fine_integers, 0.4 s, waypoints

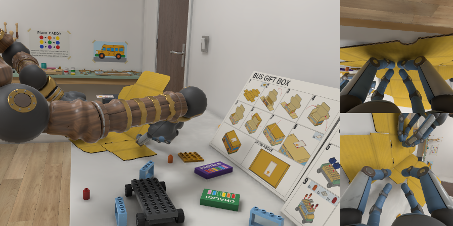R 694 -217 64, 2 87 -50, 75 31 58, 47, tips 0 -33 179, 33 0 179, 0 33 179, -33 0 179. L 590 -59 24, 72 -14 -68, -34 78 -53, 21, tips 0 17 174, 16 -2 174, 0 -24 178, -24 0 178. Base. Camera 191 -1130 371, 53 82 -23, 85 -53 6
69427,-21680,6412,-10162,-21951,-12836,4655,0,-3292,17936,3332,9,17879,41,3323,17932,-3315,16,17898,59008,-5899,2382,-7067,22585,-4914,2058,0,1661,17417,1576,-172,17447,-1,-2357,17808,-2357,4,17806,0,0,0

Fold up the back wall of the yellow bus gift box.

65960,-20169,5748,-13319,-23608,-10974,1382,0,-1900,17678,1765,9,17583,41,1701,17587,-1762,16,17553,57278,-6936,5199,-8631,22416,-5281,1151,0,1548,17403,1031,5,17182,-2,-854,17158,-855,4,17156,0,0,0
